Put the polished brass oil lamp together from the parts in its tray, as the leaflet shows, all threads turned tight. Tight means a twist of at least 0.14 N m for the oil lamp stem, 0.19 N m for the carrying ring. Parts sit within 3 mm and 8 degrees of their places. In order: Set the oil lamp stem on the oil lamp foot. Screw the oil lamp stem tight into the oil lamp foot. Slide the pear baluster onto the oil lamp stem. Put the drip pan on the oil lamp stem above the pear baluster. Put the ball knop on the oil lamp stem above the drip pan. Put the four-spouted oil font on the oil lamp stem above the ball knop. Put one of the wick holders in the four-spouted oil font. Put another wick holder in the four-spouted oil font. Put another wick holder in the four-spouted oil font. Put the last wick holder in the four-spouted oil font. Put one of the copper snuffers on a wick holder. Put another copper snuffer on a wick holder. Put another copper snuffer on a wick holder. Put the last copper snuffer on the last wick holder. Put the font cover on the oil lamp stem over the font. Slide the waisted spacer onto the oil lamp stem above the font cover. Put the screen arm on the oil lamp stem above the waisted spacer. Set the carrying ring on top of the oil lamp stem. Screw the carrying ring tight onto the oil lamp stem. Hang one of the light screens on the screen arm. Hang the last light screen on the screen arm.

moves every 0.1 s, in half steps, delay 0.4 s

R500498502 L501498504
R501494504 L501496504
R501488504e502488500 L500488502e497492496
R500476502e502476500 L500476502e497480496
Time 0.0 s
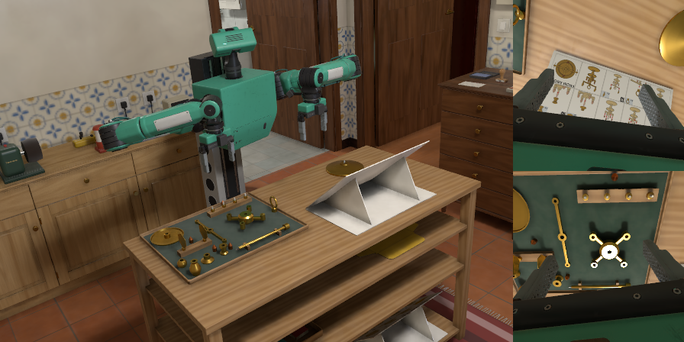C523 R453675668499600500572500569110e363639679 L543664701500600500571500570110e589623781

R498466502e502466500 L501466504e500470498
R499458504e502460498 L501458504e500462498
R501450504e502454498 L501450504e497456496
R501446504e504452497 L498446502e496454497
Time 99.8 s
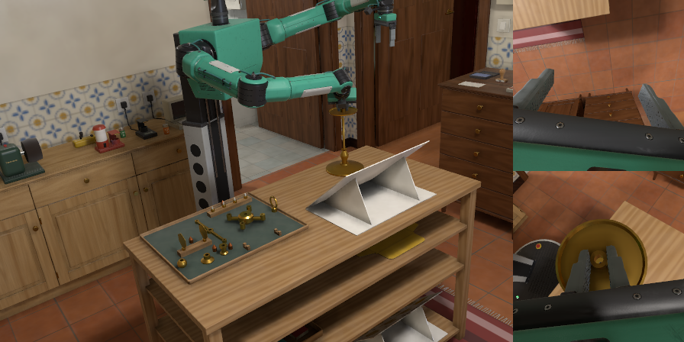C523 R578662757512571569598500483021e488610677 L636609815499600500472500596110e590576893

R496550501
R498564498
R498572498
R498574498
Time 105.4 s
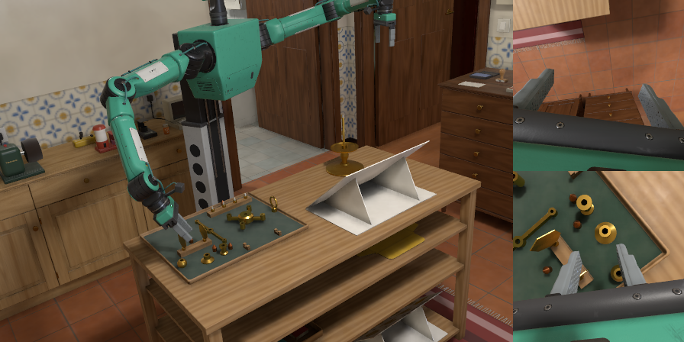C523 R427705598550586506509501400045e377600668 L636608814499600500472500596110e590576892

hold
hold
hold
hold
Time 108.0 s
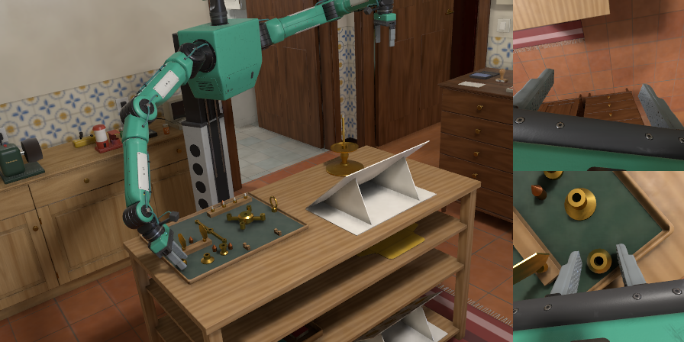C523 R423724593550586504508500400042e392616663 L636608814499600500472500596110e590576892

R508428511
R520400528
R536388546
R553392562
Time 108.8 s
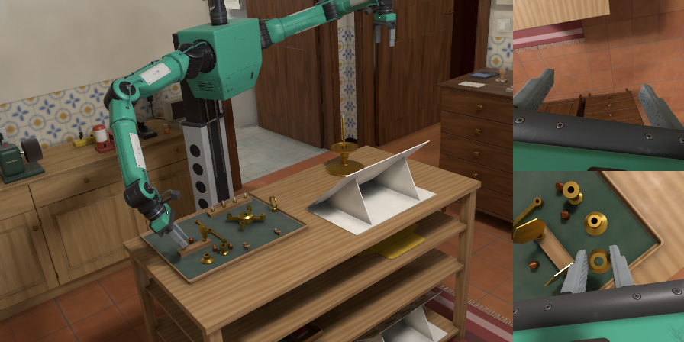C523 R427705598550587503508499400028e378600667 L636608814499600500472500596110e590576892

R586444597e482490515
R588450599e489496510
R588454597e500502500
R588460599
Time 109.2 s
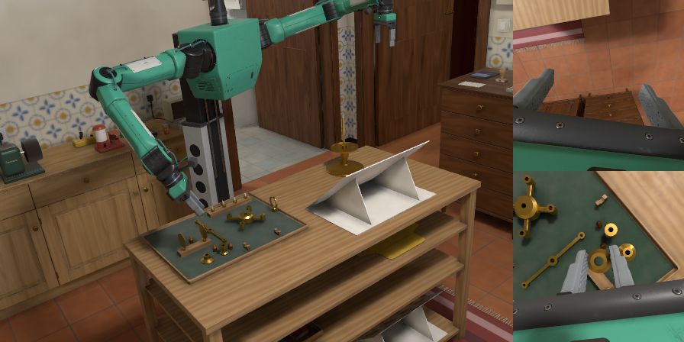C523 R442687615550587503508499400028e365591675 L636608814499600500472500596110e590576892

R590460599
R588464599
R588468599
R588470601
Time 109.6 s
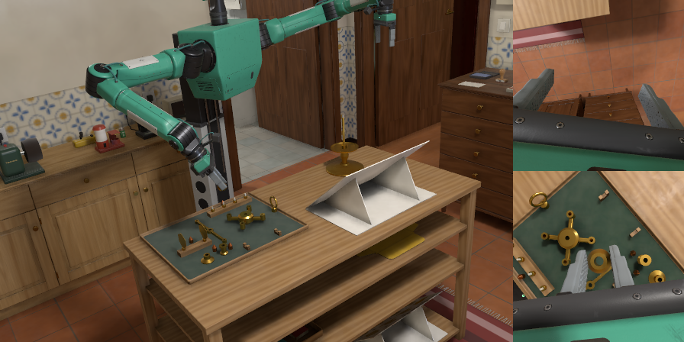C523 R461677635550587503508499400028e362589678 L636608814499600500472500596110e590576892

R590472601
R590474601
R590474601502498500500
R588476601e599538453
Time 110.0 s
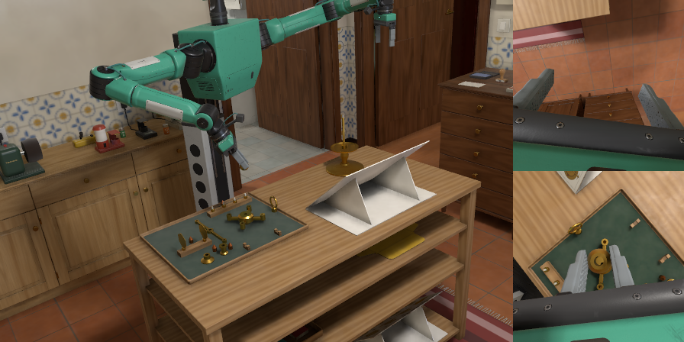C523 R480670655550587503508499400028e367591674 L636608814499600500472500596110e590576892

R588478601e613536455
R590478599e626534459
R590480601
R590482601
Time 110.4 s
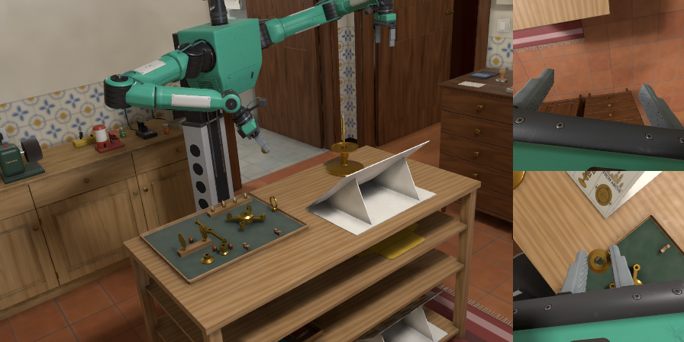C523 R500664676550587504508500400028e381599665 L636608814499600500472500596110e590576892

R588482601
R588482601500500498500e660526503
R590484601
R590488601
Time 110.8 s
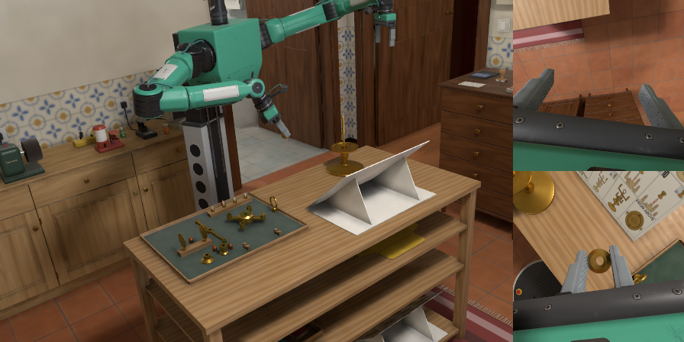C523 R519660698550587504509500400028e407606657 L636608814499600500472500596110e590576892

R590488601
R588490601e649512555
R586494597e635506561
R581498594e620508565
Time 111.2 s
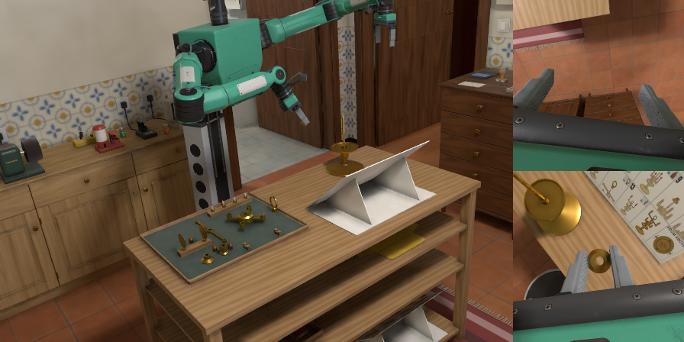C523 R539657719550586504508500400028e440613657 L636609815499600500472500596110e590576892

R569502578e595508560
R550506556
R526506531
R508502511
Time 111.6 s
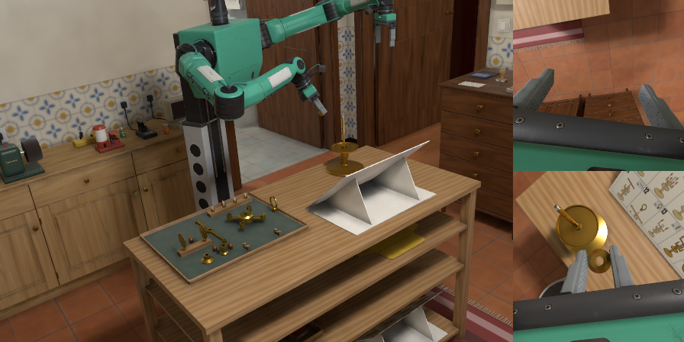C523 R559656740550586504508500400028e472616667 L636609815499600500472500596110e590576892

hold
R496498499
hold
hold
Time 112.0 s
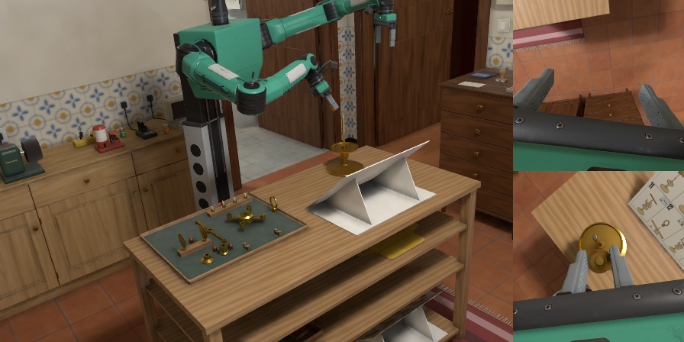C523 R571657753550586504509500400028e487617677 L636609815499600500472500596110e590576892

R496498499
R494498497
hold
hold
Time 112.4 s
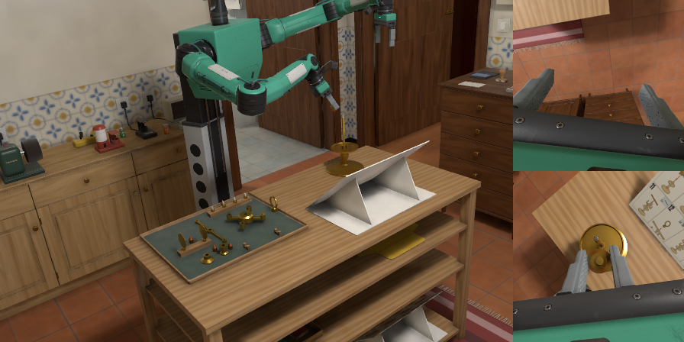C523 R571657753551586504509500400028e487617677 L636608815499600500472500596110e590576892

hold
hold
R517500504
R535502507
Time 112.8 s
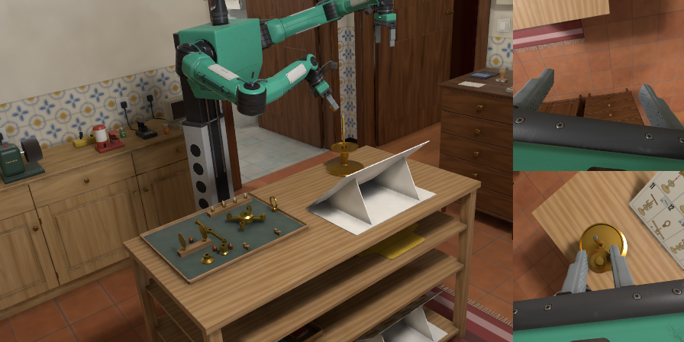C523 R571657753551586504509500400028e487617677 L636609815499600500472500596110e590576893

R540510509
R533516508500502500500
R517520504
R504522499
